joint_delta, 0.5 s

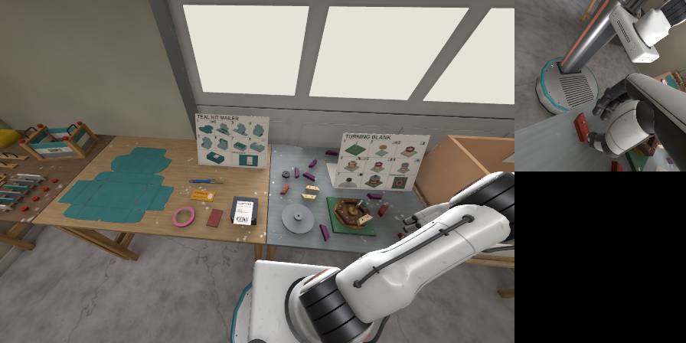R joints 59 49 74 -32 112 135, 342 -456 72, 15 5 -99, -57 82 -4, 36, tips 22 38 177, 34 95 178, 9 95 178, -14 57 94, -30 56 84. Torso joints 576. Base. Camera 19 160 799, 65 6 -76, 9 -100 0

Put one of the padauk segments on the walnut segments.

R577456583734378738499t499500500m500500500r500500499l501500500 B500500500
